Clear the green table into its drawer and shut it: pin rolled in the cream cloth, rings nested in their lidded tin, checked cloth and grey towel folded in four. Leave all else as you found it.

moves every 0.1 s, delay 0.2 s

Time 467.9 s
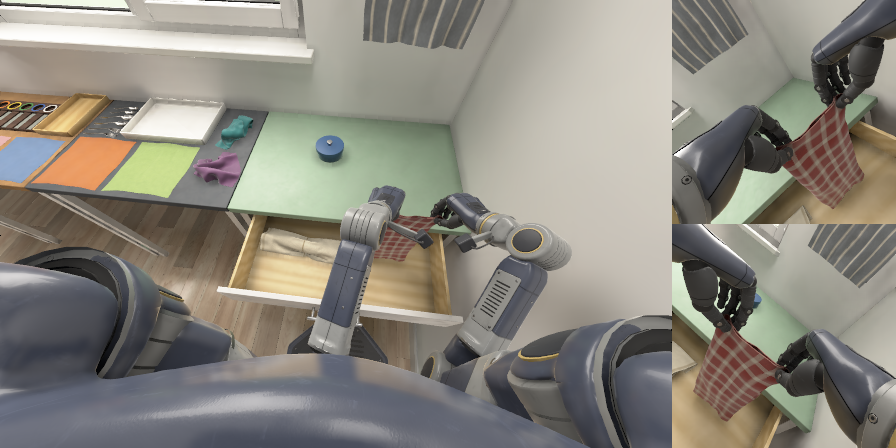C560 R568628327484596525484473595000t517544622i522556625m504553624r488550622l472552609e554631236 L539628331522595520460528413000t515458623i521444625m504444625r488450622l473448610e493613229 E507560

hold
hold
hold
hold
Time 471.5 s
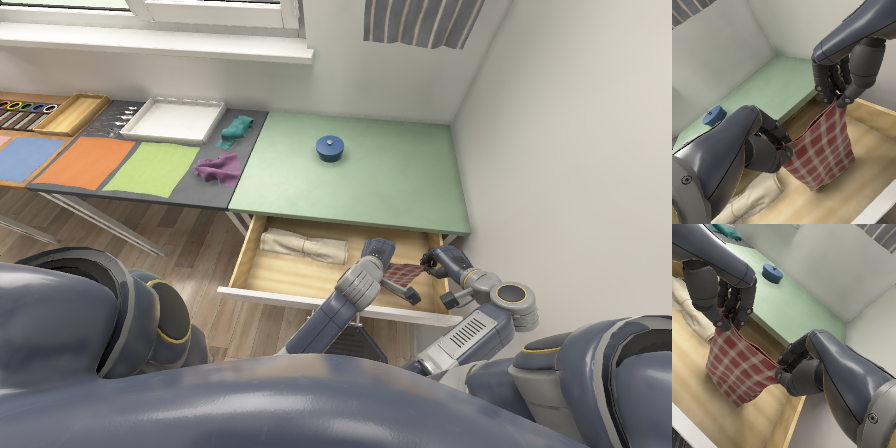C560 R565655301482598513484484597000t517544622i522556625m504553624r488550622l472552609e518621228 L536655304520598509460517410000t515458623i521444625m504444625r488450622l473448610e460624222 E507560

R498517482498500500500e488493502 L497518482498500500500
R498517483497500500500 L497517482498500500500
R497517483 L498517482497500501500
R498516483498500500500 L498517483
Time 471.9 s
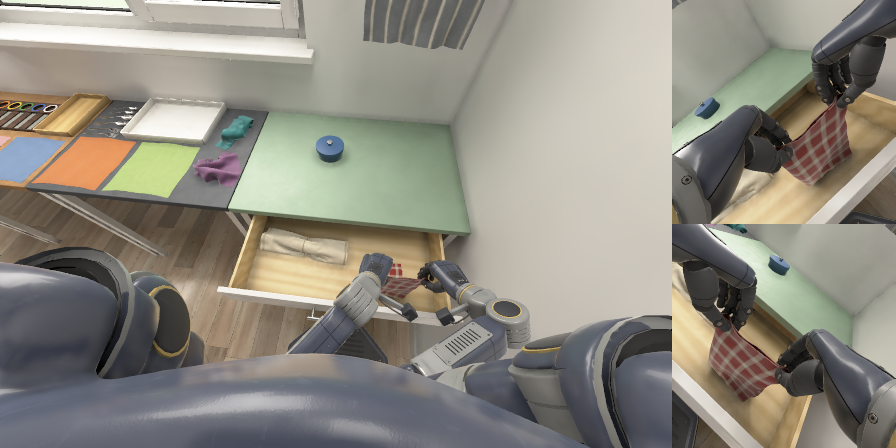C560 R564663293482598510484487598000t517544622i522556625m504553624r488550622l472552609e513618228 L535663297520598506460514409000t515458623i521444625m504444625r488450622l473448610e457621216 E507560

R499511488 L498511488499500500500
R499504495
hold
hold
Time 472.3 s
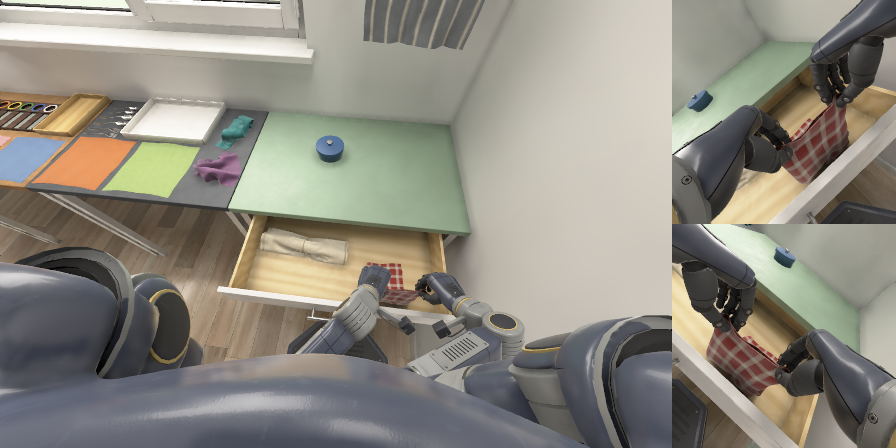C560 R563668288482598508484489598000t517544622i522556625m504553624r488550622l472552609e511617228 L534668292519598504460512409000t515458623i521444625m504444625r488450622l473448610e456619212 E507560

L500500500
hold
hold
R501500500
hold
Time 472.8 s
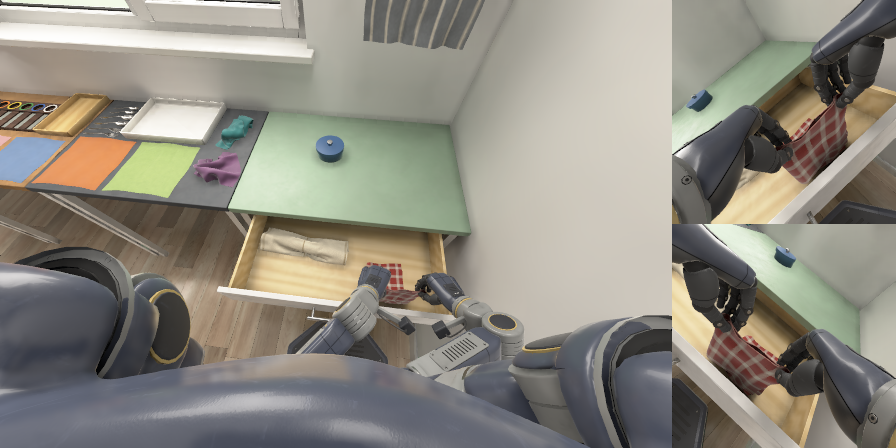C560 R563668288482598508484489598000t517544622i522556625m504553624r488550622l472552609e511617228 L534668292519598504460512409000t515458623i521444625m504444625r488450622l473448610e456619212 E507560

hold
hold
R501489508501500500500 L500489508501500500500
R502478517502500500500 L501478517502500500500
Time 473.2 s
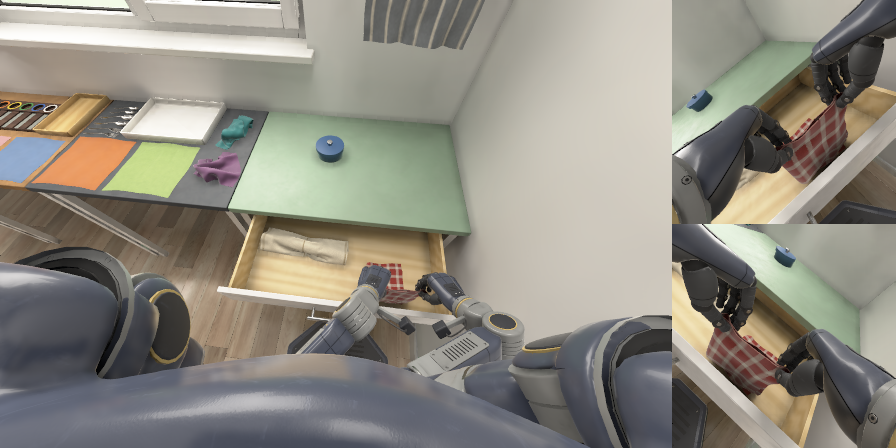C560 R563668288482598508484489598000t517544622i522556625m504553624r488550622l472552609e511617228 L534668292519598504460512409000t515458623i521444625m504444625r488450622l473448610e456619212 E507560

R503474520503500500500 L502474521502500499500
R503475520503500500500e511507504 L502475521503500499500
R502475520503500500500 L502475520503501500500
R502474519503500499500 L502474519503501500500
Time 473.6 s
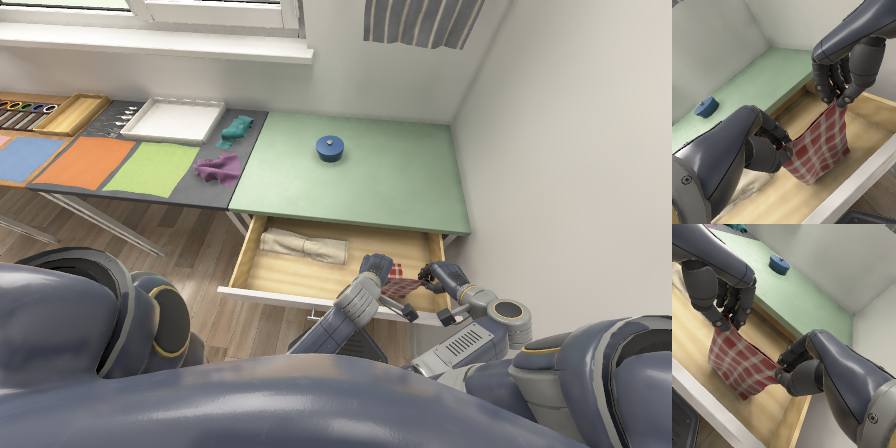C560 R564658296482598512484485598000t517544622i522556625m504553624r488550622l472552609e516620228 L535658300520598507460515409000t515458623i521444625m504444625r488450622l473448610e458622218 E507560

R502474519503500500500 L501474519503500499500
R503474519503500500500 L502475519503500499500
R503475519503500500500 L502475520503500499500
R502475519503500500500 L502474520503500499500
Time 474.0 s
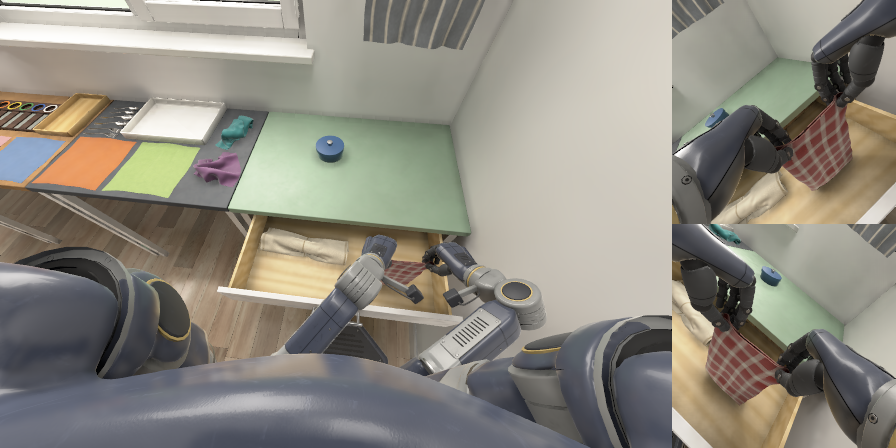C560 R566647305483597516484482597000t517544622i522556625m504553624r488550622l472552609e524624229 L536647309520597511460519410000t515458623i521444625m504444625r488450622l473448610e463625226 E507560

R502475519503500500500 L502475520503500499500
R502476519503500500500 L501476519503500499500
R502479519504500500500 L501479519503500500500
R502482519504500499500 L502482519503500500500
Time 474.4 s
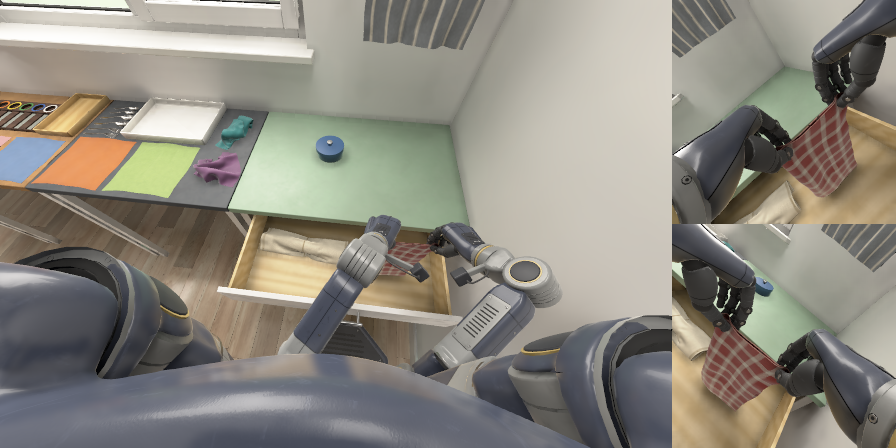C560 R567636314483597519484478596000t517544622i522556625m504553624r488550622l472552609e536629231 L537636318521597515460523411000t515458623i521444625m504444625r488450622l473448610e473623229 E507560

R502485519503500499500 L501486519503500499500
R502488518503500500500 L501489519503500499500
R502490518503500500500 L501490519503500499500
R502491518503500500500 L501491518503500499500
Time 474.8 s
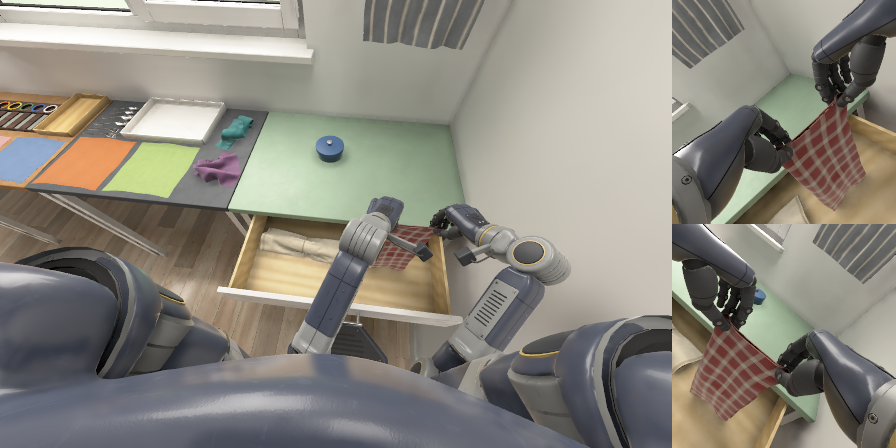C560 R568630322483596523484474595000t517544622i522556625m504553624r488550622l472552609e546630233 L538630326521596518460526412000t515458623i521444625m504444625r488450622l473448610e481621231 E507560

R502493518503500500500 L501493517503500499500
R502495517503500499500 L501495517503500500500
R501498516 L501499516502500500500
R501501514 L500502514
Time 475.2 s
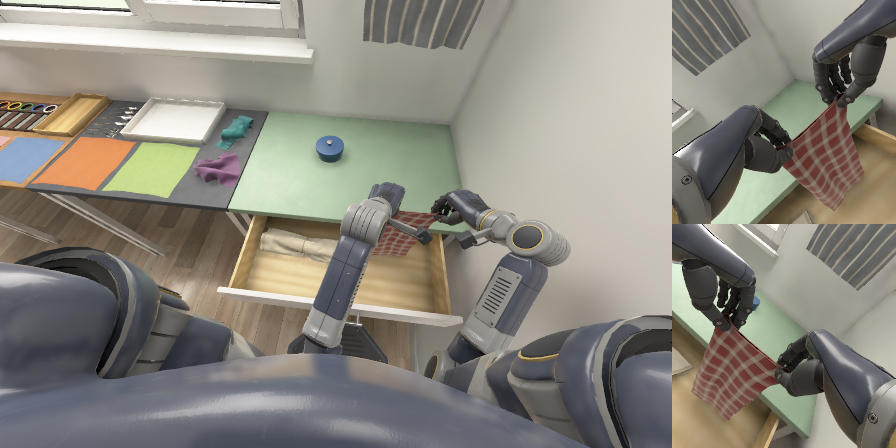C560 R569627331484595527483470594000t517544622i522556625m504553624r488550622l472552609e558631237 L539627335522595523460530413000t515458623i521444625m504444625r488450622l473448610e489618237 E507560

R501503513 L501504513
R501505513 L501505513
R501505513 L500506513e503500510
R501504512e512499504 L500505512e502501510
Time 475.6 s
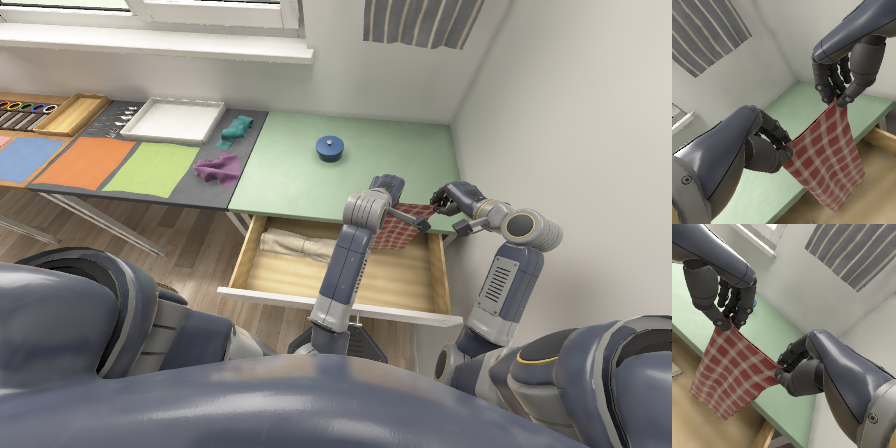C560 R570628338484595527483470594000t517544622i522556625m504553624r488550622l472552609e563630240 L540628342522595523460530414000t515458623i521444625m504444625r488450622l473448610e492616241 E507560

R500502507e508499501 L500503507
Re503499500
hold
hold
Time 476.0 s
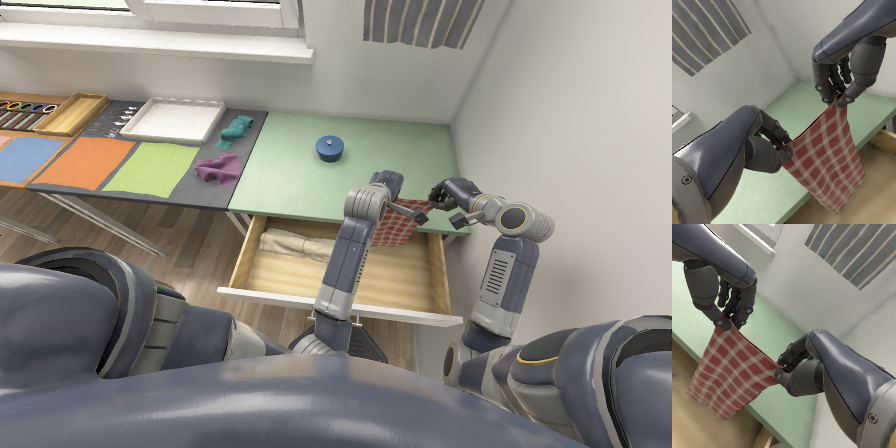C560 R570630341484595528483470594000t517544622i522556625m504553624r488550622l472552609e566630241 L541630345522595523460530414000t515458623i521444625m504444625r488450622l473448610e493616243 E507560

hold
hold
hold
hold
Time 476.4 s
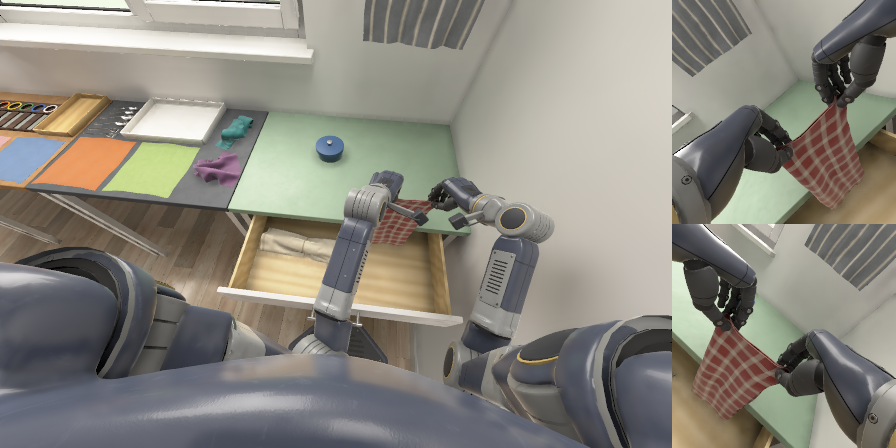C560 R570629341484595528483470594000t517544622i522556625m504553624r488550622l472552609e566630241 L541630345522595523460530414000t515458623i521444625m504444625r488450622l473448610e493616243 E507560

hold
hold
hold
hold
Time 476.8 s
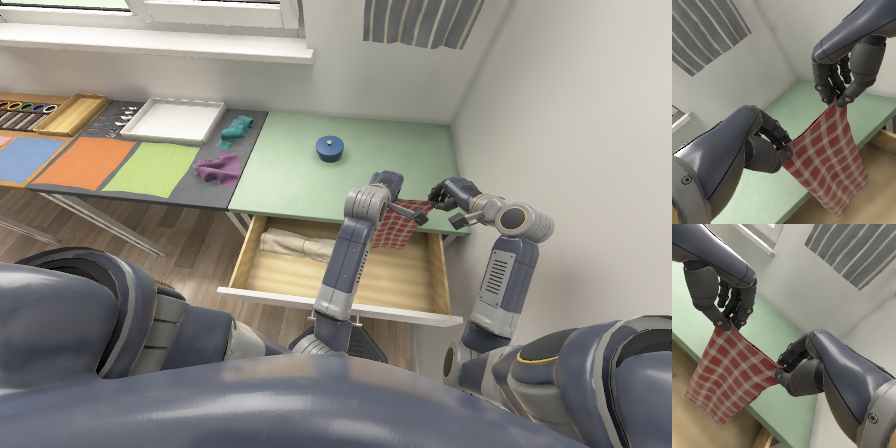C560 R570630341484595528483470594000t517544622i522556625m504553624r488550622l472552609e566630241 L541630345522595523460530414000t515458623i521444625m504444625r488450622l473448610e493616243 E507560

hold
R498503497 L498503497
R498506495501501500500 L497505494
R498505492 L496505491
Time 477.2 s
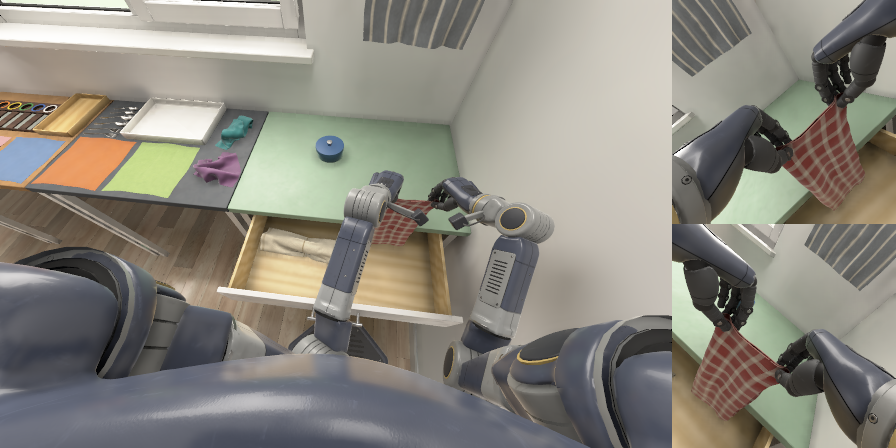C560 R570630341484595528483470594000t517544622i522556625m504553624r488550622l472552609e565630240 L541630345522595523460530413000t515458623i521444625m504444625r488450622l473448610e492617243 E507560

R497503489499500500500 L497504489
R497503487 L497503488
R498503487499500500500 L497503487499500500500
R498502487499500500500 L498502487498500500500
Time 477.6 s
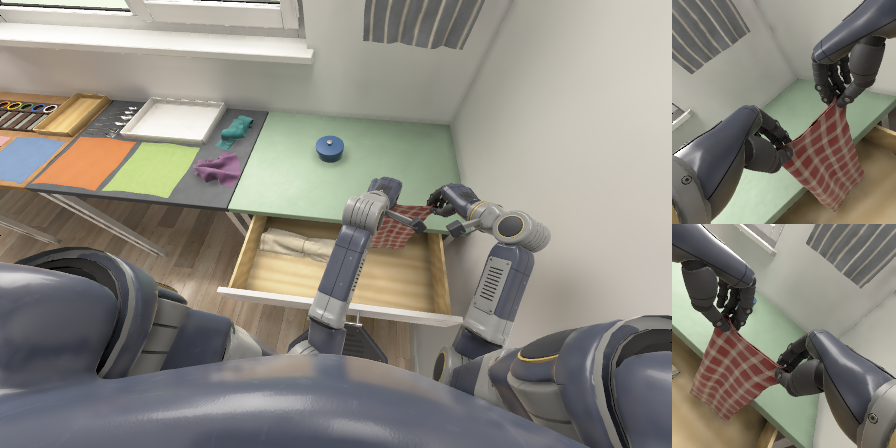C560 R569632337484595528484470594000t517544622i522556625m504553624r488550622l472552609e559631238 L540632341522595523460531414000t515458623i521444625m504444625r488450622l473448610e489619240 E507560

R498502487499500500500 L498502486
R498502486498500500500 L497502486499500500500
R497502486 L497502486499500500500
R497502487499500500500 L497503487498500501500
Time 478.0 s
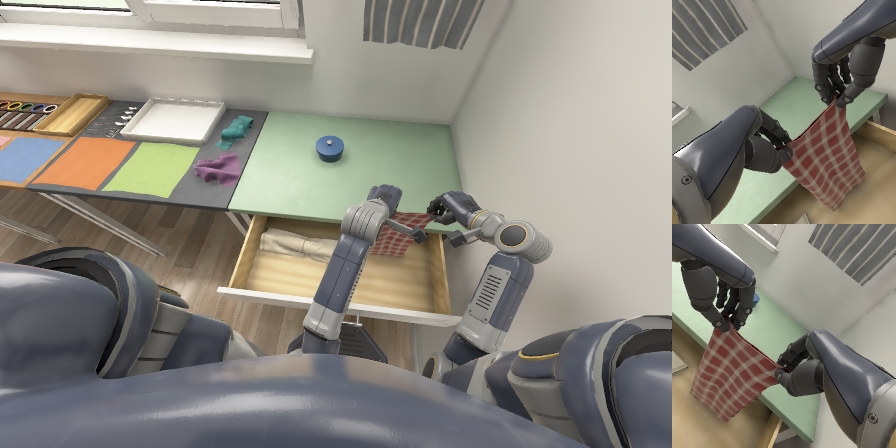C560 R569634332484595526484472595000t517544622i522556625m504553624r488550622l472552609e553631235 L539634335522595521460529413000t515458623i521444625m504444625r488450622l473448610e485620236 E507560

R498502486499500500500 L497502487
R498502486498500500500 L497502486499500500500
R498502486 L497503486499500500500e489505495
R498502487499500500500 L497502486498500500500e490504496
